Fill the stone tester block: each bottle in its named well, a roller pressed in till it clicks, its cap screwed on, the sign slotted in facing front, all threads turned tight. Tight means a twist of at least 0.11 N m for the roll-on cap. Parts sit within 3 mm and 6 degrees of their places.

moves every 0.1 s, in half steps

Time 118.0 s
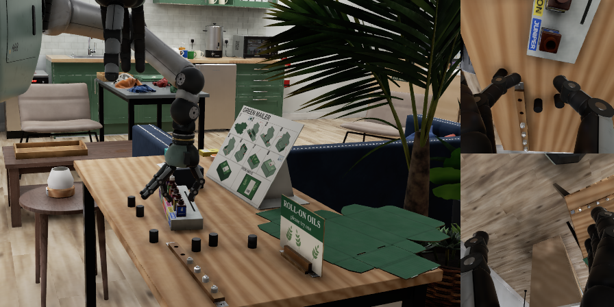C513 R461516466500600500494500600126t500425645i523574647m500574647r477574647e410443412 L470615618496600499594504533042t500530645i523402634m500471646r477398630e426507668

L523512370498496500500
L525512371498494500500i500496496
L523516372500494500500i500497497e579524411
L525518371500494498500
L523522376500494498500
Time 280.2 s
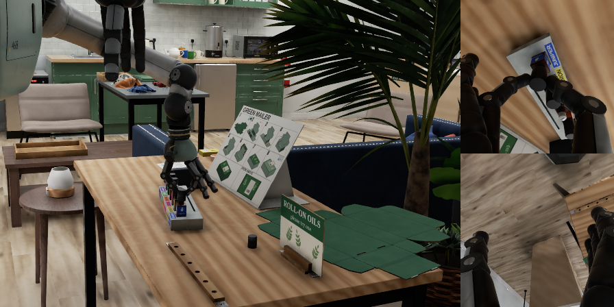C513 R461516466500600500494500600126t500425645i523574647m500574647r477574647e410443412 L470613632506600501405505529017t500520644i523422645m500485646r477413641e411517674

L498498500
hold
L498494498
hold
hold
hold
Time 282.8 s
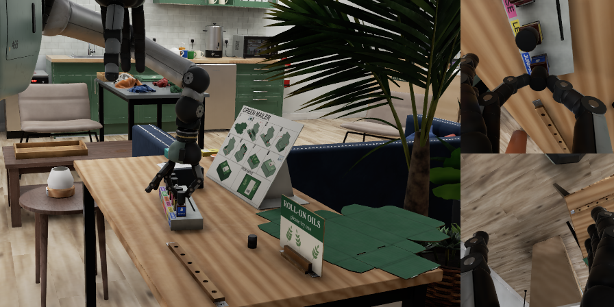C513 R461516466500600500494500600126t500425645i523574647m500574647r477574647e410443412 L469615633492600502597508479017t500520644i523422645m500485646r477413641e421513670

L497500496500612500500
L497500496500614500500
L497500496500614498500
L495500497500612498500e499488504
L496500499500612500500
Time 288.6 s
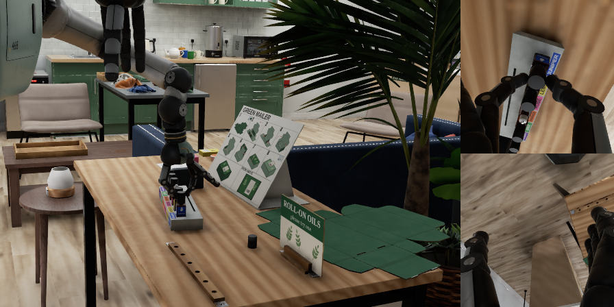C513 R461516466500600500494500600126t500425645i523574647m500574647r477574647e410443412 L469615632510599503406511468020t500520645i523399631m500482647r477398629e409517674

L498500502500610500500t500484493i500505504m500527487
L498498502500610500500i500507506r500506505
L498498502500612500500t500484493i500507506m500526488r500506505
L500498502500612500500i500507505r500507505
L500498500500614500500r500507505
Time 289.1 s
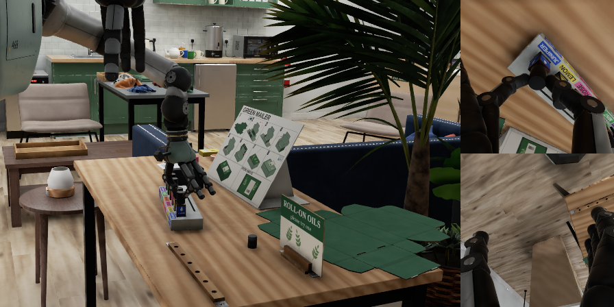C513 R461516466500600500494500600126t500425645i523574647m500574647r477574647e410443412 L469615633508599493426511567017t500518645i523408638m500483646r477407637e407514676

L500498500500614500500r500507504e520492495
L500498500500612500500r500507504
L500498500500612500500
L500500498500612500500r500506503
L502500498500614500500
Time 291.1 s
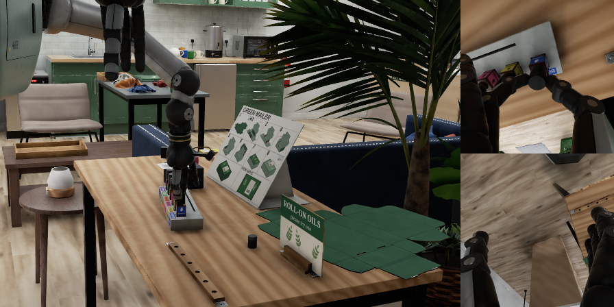C513 R461516466500600500494500600126t500425645i523574647m500574647r477574647e410443412 L469616632503599510473511404017t500518644i523414642m500483646r477422645e423507670

hold
hold
hold
L498498498500500500500t500492497i500499499m500514495
Lt500499500i500499500m500501500
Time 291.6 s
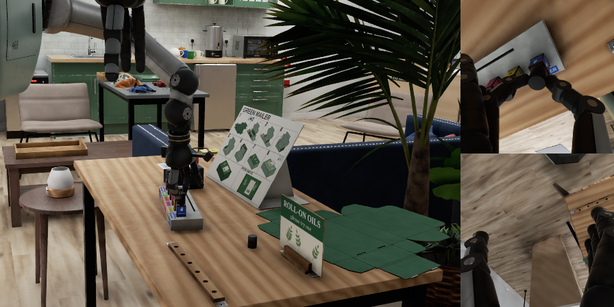C513 R461516466500600500494500600126t500425645i523574647m500574647r477574647e410443412 L469616632504599510464511407018t500519644i523415642m500483646r477422645e422506671

L498498500500502500500t500501500m500499500
hold
Lt500501500m500500499
L498498498500498500500t500501500m500499500r500498499
L498498498500484500500t500504500i500501501m500496500
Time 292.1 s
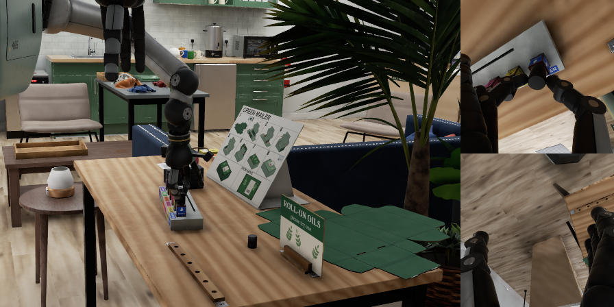C513 R461516466500600500494500600126t500425645i523574647m500574647r477574647e410443412 L469616632503599510465510407023t500521645i523414642m500480647r477421645e422506671

L498498498500464500500i500501501
L498498500500430500500t500502500i500500501
L500498500500400500500t500501500i500492495r500490494
L500498500500386500500t500501500i500493495r500486492
L500500500500384500500i500488491r500486492
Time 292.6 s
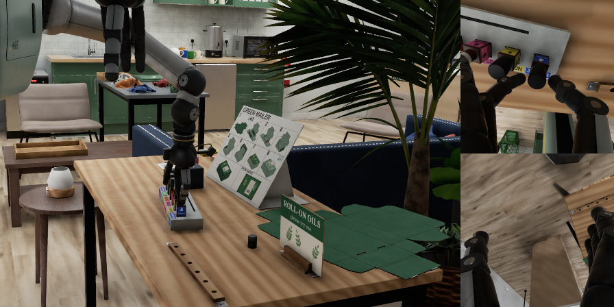C513 R461516466500600500494500600126t500425645i523574647m500574647r477574647e410443412 L469615632495599509545510411029t500524645i523410640m500477647r477410639e424509669

L500498500500384500500i500492494r500488492e509506493
L498498502500386500500i500493494r500491493
L500498502502384500500r500493494
L498500502500384500500
L498498502500386500500i500495496
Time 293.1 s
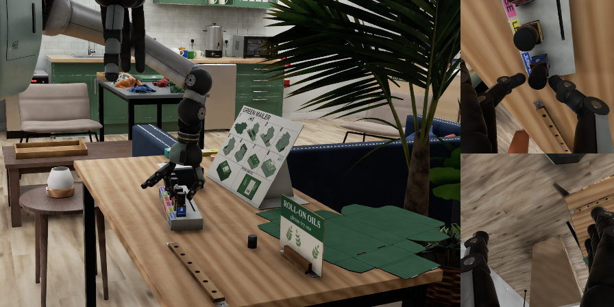C513 R461516466500600500494500600126t500425645i523574647m500574647r477574647e410443412 L469615632489599500599511500030t500524645i523407637m500477647r477398630e423512669

L498498502500384500500i500489491
L496498503500386500500
L496498503500386500500i500493494e476500513
L496498503500386500500
L498498500500386498500
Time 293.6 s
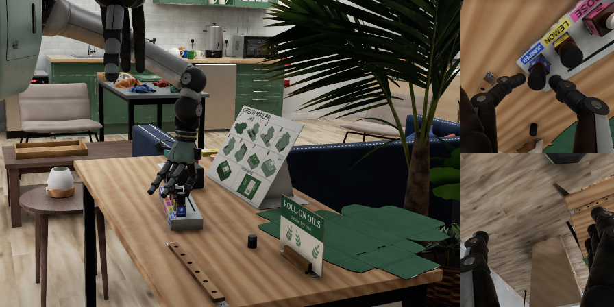C513 R461516466500600500494500600126t500425645i523574647m500574647r477574647e410443412 L469615633495599491545511589030t500524645i523397629m500477647r477398629e416513672

L496498501500390498500
L496498501500402500500
L498498500498438500500
hold
L498498498500498500500
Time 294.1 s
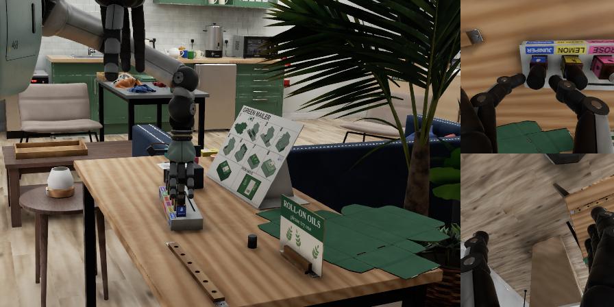C513 R461516466500600500494500600126t500425645i523574647m500574647r477574647e410443412 L469615633501599489489511599030t500524645i523397629m500477647r477398629e410514675

hold
hold
Lt500498500m500502500
L498500498t500495500m500505500
L498500498500502500500m500505500
L498498498500504500500t500495500m500505500
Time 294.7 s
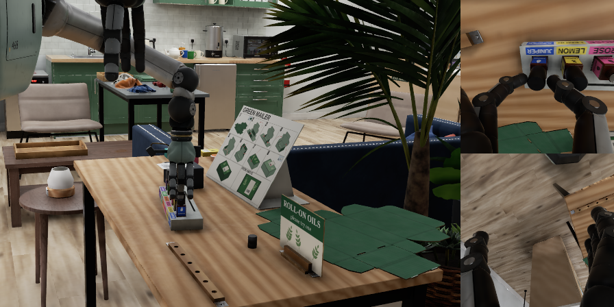C513 R461516466500600500494500600126t500425645i523574647m500574647r477574647e410443412 L469616633501599489490511599023t500521645i523397629m500480647r477398629e410514675

L500498498500516498500t500495500m500505500
L500498498500534498500t500496499m500507498
L500498500502566500500t500488495i500503502m500520491r500504503e525496491
L500500498502596500500t500480491i500506505m500531484r500506505
L500500498500610500500t500478489i500506505m500533482r500506505
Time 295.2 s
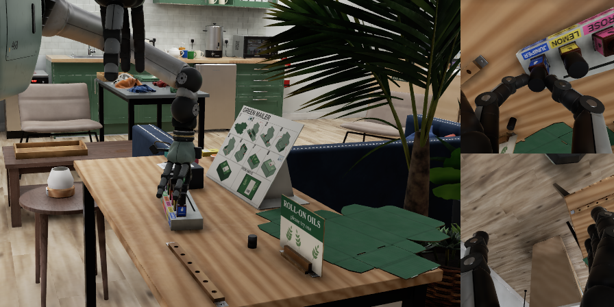C513 R461516466500600500494500600126t500425645i523574647m500574647r477574647e410443412 L469616633496599490537510592017t500518645i523400632m500484646r477401632e414513673

L500498498500614500500t500478489i500506505m500533482r500506505
L500498498500614500500t500478490i500506505r500506505
L499498496500614500500i500507505r500507505e536490483
L497498496500612500500i500507505r500507504
L497498496502608500500
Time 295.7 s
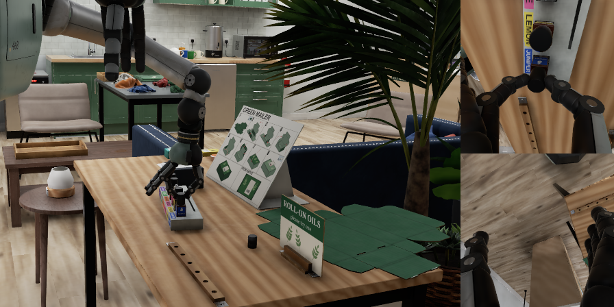C513 R461516466500600500494500600126t500425645i523574647m500574647r477574647e410443412 L469616633489599498599511510016t500517644i523409639m500484646r477411640e422511670

L497498496502578500500i500504503r500505503
L497498496500548500500r500507504
L498498498500532500500t500481492i500501500m500530485r500507504
L498498498500530500500t500487495m500521491
L496498499500530500500i500499499m500522490r500503501
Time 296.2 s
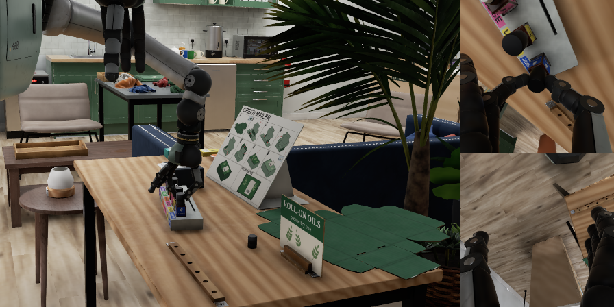C513 R461516466500600500494500600126t500425645i523574647m500574647r477574647e410443412 L469616632490599504592511461016t500518644i523415643m500484646r477419644e424511668

L496498499500532500500t500484493m500526488
L498498498500532500500t500481492i500495497m500529486r500502501
L498498498500530500500t500479491m500532484
L498498498500522500500t500478490m500533482
L496498499500514500500r500501500
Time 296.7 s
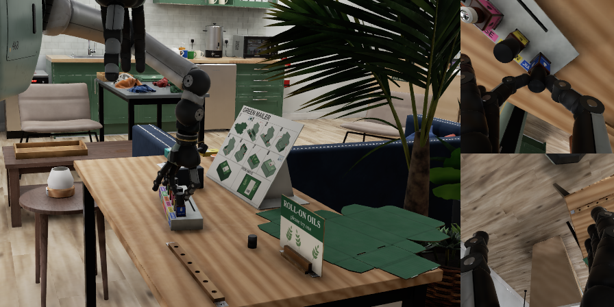C513 R461516466500600500494500600126t500425645i523574647m500574647r477574647e410443412 L469616632491599506579511440016t500518644i523413642m500484646r477422645e425510668

L496498499500512500500
L498498498500500500500
hold
L498498498500498500500
hold
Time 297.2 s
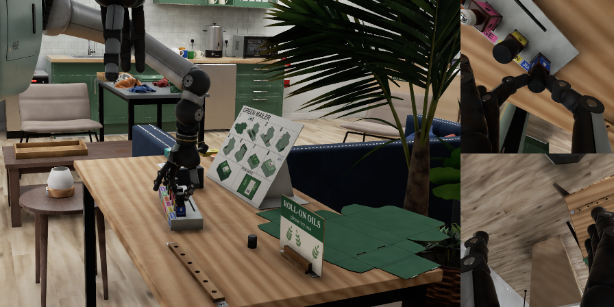C513 R461516466500600500494500600126t500425645i523574647m500574647r477574647e410443412 L469616632492599506577510437016t500518644i523412641m500484646r477422645e425510668

hold
L496498499500516500500
L496498499500532500500
L496498499500536500500
L496498499502534500500
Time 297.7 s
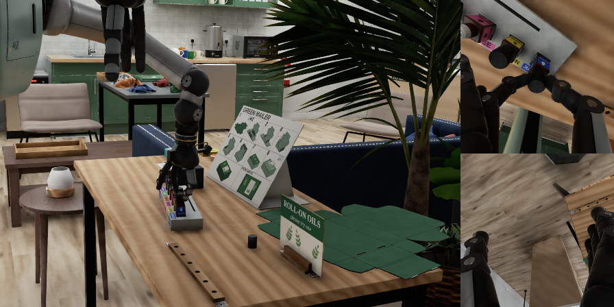C513 R461516466500600500494500600126t500425645i523574647m500574647r477574647e410443412 L469616632493599508565510425016t500518644i523412641m500484646r477422645e425510668

L496498499502532500500
L494498497500532500500
L492498497500534500500m500530484
L492500499500534500500
L490500497500532502500
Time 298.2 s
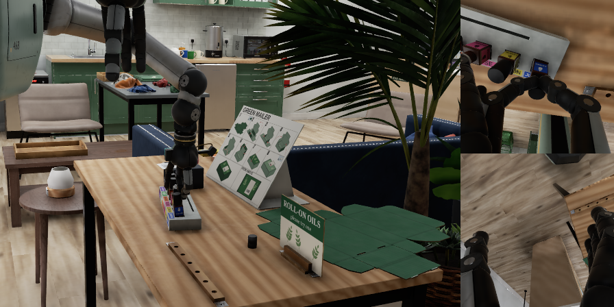C513 R462516466500600500494500600126t500425645i523574647m500574647r477574647e410443412 L470616632497599510540510409000t500511642i523412641m500496642r477422645e424510669

L487500496500530502500t500483492m500522487
L488500498500518502500m500520489
L488500500500506502500t500506503i500485488m500491505r500475484
Lt500507503m500495505
Lm500496505
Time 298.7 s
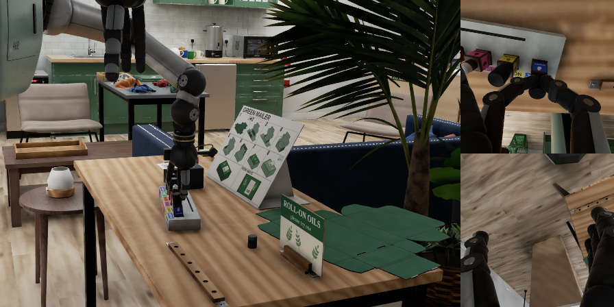C513 R461516466500600500494500600126t500425645i523574647m500574647r477574647e410443412 L470615632498599510527511404000t500512643i523404635m500494644r477405635e424509669

L498498500500500500500m500500503
Lm500502501
Lt500492497i500498498m500510495r500501501
Lt500483493i500501501m500522487r500506505
L498498500t500477489i500504504m500530479
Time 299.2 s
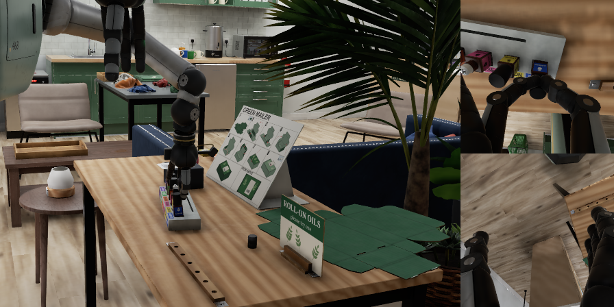C513 R461516466500600500494500600126t500425645i523574647m500574647r477574647e410443412 L471615632498599510527511404000t500511643i523402633m500499644r477401632e424509669

Li500506505m500527481r500506505
Lt500482491i500507505m500525483r500506505
L494498499t500483490i500506505m500524483r500507505
Lt500484490m500524483r500506504
L492500499t500489492i500501501m500517487r500502502
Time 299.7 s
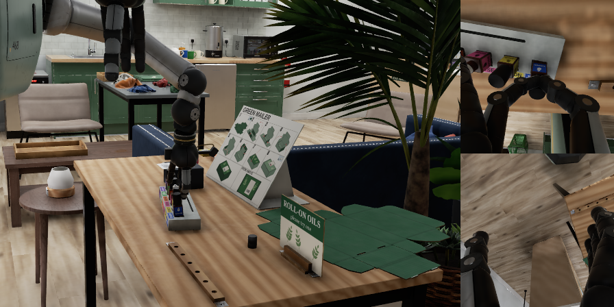C513 R461516466500600500494500600126t500425645i523574647m500574647r477574647e410443412 L471615632498599510527511404000t500510643i523410640m500499644r477410639e425509668

L488502500t500505499i500496497m500496498r500494496
L486502500500502502500t500523502i500492494m500472503r500490492
Lt500527503i500488490m500465505r500489491
Li500489491m500465504r500493494
Lt500512501m500483501r500494494
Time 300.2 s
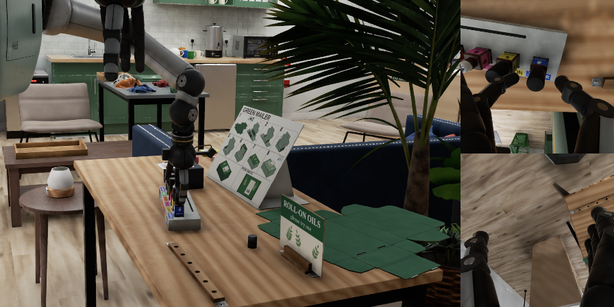C513 R461516466500600500494500600126t500425645i523574647m500574647r477574647e410443412 L469616632497599510525511404051t500534645i523401632m500466647r477399631e424509669

L500494500i500496496m500496500r500497497
L500488502t500501500i500498498
L506476497500490498500m500501500r500497497
L516464488500474498500t500499500
L531468478498454500500e537480479
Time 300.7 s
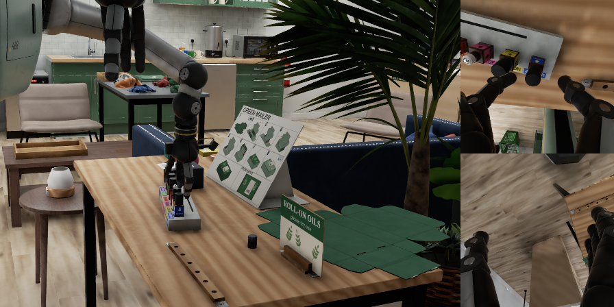C513 R461516466500600500494500600126t500425645i523574647m500574647r477574647e410443412 L472610630496599510539510408054t500536645i523398629m500465647r477400631e425508669

L548484467498434500500m500501500e557484462
L559498462500422500500t500499500e562492453
L561506461500418500500t500499500m500502500e558506450
L560508464500418500500e546514453
L555512462498418498500t500499500
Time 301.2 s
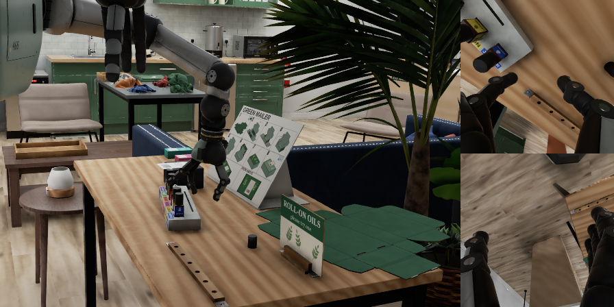C513 R462516466500600500494500600126t500425645i523574647m500574647r477574647e410443412 L488611620491599504591510460051t500536645i523398629m500467647r477400631e440507657

L555516462500418498500
L558518464500418498500
L559520462500418498500
L557522462500418498500
L557524462500418498500
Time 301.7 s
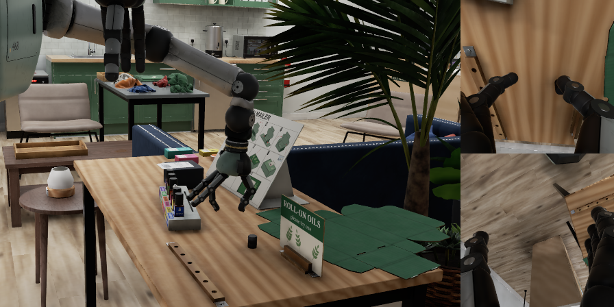C513 R461516466500600500494500600126t500425645i523574647m500574647r477574647e410443412 L503616610491600497595509529051t500535645i523398629m500467647r477400631e449515643

L558526464502418498500
L550526467502426498500
L544524470502434498500
L534522479500450498500
L517518490500472498500
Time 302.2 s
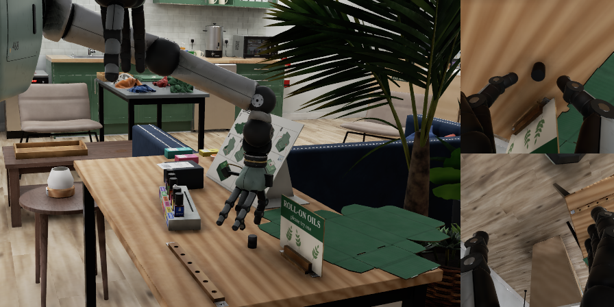C513 R461516466500600500494500600126t500425645i523574647m500574647r477574647e410443412 L517623601495600493558509581051t500535645i523398629m500467647r477400631e456522626

L505512495502486498500
hold
hold
hold
hold
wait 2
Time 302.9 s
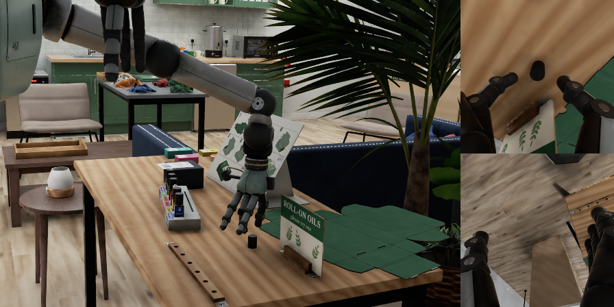C513 R461516466500600500494500600126t500425645i523574647m500574647r477574647e410443412 L518625601496600494553507585051t500535645i523398629m500467647r477400631e456524624

L497498505
hold
hold
hold
L501508496498500502500t500498500m500503500r500498498
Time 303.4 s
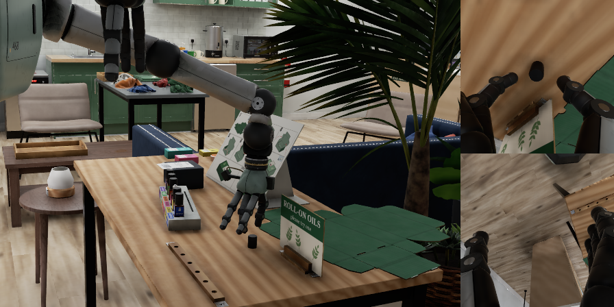C513 R461516466500600500494500600126t500425645i523574647m500574647r477574647e410443412 L518625601496600494553507585051t500535645i523398629m500467647r477400631e456524624

L503518492t500495500m500506500
L501520492
L498518498t500495500m500506500
L496514501t500495500m500506500r500497497
L496512501t500495500m500506500
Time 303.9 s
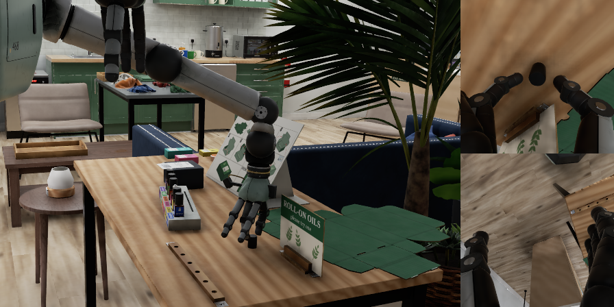C513 R461516466500600500494500600126t500425645i523574647m500574647r477574647e410443412 L519630600495600493553509585039t500531645i523398629m500474647r477401632e457526617

L496510501t500495500m500506500
L496506503t500495500m500506500
Lt500495500m500506500
L496498501t500495500m500506500
Lt500495500m500506500
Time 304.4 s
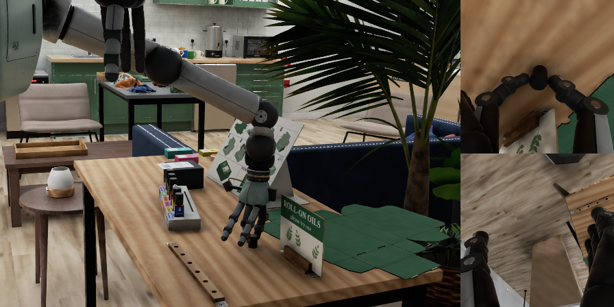C513 R461516466500600500494500600126t500425645i523574647m500574647r477574647e410443412 L519632600495600493553509585023t500523645i523398629m500483647r477401633e457527615

Lt500498500m500503499
Lt500494498i500502501m500510496r500497497
Lt500488495i500506505m500520491r500501500
Lt500483493i500506505m500526487r500503503
Li500506505r500505504
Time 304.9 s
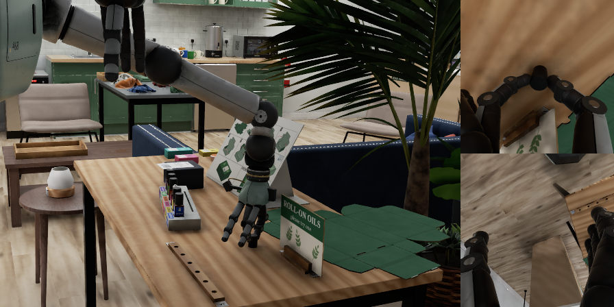C513 R461516466500600500494500600126t500425645i523574647m500574647r477574647e410443412 L519632600495600493553509585018t500521644i523402633m500485646r477405635e457527615

Lt500483494i500506505r500504503
Li500507505r500505503
Li500507504r500504503
Lt500484494i500507504r500503502
Li500507504r500504503
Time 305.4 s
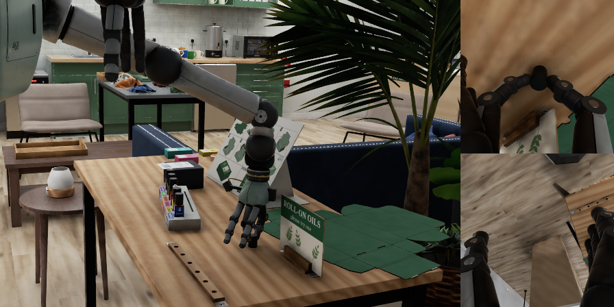C513 R461516466500600500494500600126t500425645i523574647m500574647r477574647e410443412 L519632600495600493553509585017t500521644i523412640m500486646r477410639e457527615

L494498501i500507504r500502501
Li500507504
hold
Li500504502r500497498
hold
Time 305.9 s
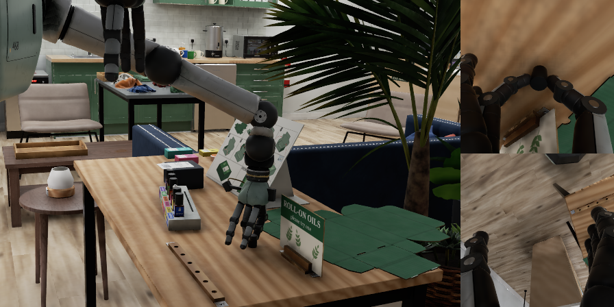C513 R461516466500600500494500600126t500425645i523574647m500574647r477574647e410443412 L519632600495600493553509585017t500521644i523421645m500486646r477416643e457527616

L494490501
L494478503500498500500
L482466517500484500500
L464454533500460500500
L449448553498442500500
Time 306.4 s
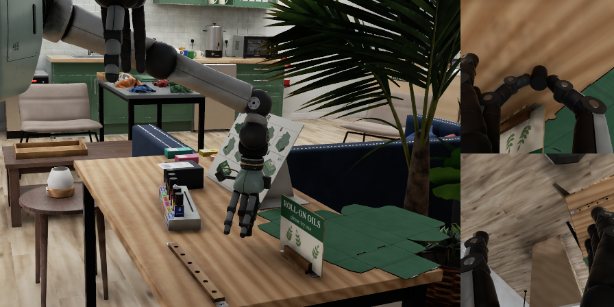C513 R461516466500600500494500600126t500425645i523574647m500574647r477574647e410443412 L514624604497600492534508594017t500521644i523422645m500486646r477414642e453525629

L438448565498428500500e433490618
L431456570500422500500e429490604
L433460570500420500500e428480595
L433466568498420500500e427476585
L434468565498420500500
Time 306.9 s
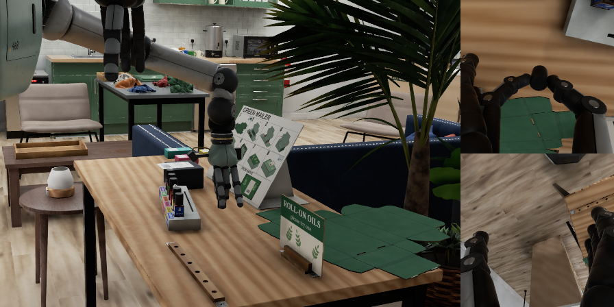C513 R461516466500600500494500600126t500425645i523574647m500574647r477574647e410443412 L496613624504600492462509592017t500521644i523422645m500486646r477414642e433521659

L433470568498420502500
L433472568498420502500
L434474567500420500500
L433478570500418500500
L433480568500420500500
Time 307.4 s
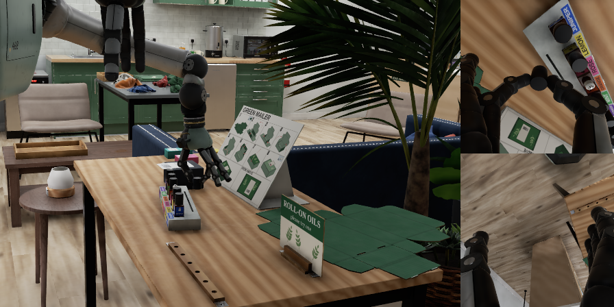C513 R461516466500600500494500600126t500425645i523574647m500574647r477574647e410443412 L478606643508600497408509539017t500521644i523422645m500486646r477414642e411515674

L434484565500422500500
L438490563500426500500
L443500556500434500500
L459508540498450500500
L475514524500470500500
